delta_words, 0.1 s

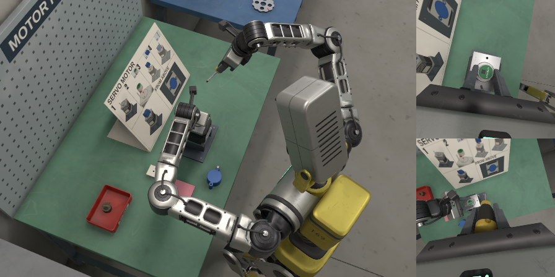R 89 1042 869, -36 91 21, 44 -3 90, 33. L 7 1266 803, 18 86 47, 94 -1 -35, 33. Base. Camera 1442, 3 87 49, 100 -4 0

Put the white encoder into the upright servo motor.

R right 0 tipaway 0 close 10 L down 3 tipaway 0 close 10 B500500500
